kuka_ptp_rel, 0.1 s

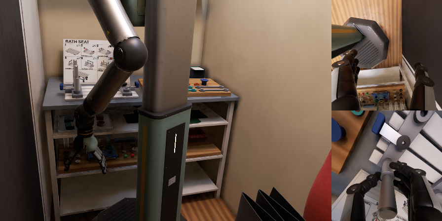R joints 70 48 -94 89 -71 -13 32, 510 -306 919, 0 -1 -100, -12 99 -1, 26, tips 0 -21 144, 23 15 145, 0 23 147, -23 15 145. L joints -49 1 0 98 0 -49 -131, 75 251 671, 0 2 -100, 66 75 1, 126, tips 0 76 145, 23 -74 147, 0 -74 147, -23 -74 147. Torso joints 900. Base. Camera -772 791 1301, 60 -72 -35, -75 -65 6

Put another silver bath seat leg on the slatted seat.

R: PTP_REL {A1 -1.31, A2 0.27, A3 1.97, A4 0.26, A5 -0.74, A6 -0.94, A7 11.57}
R: GRIP(10.8)
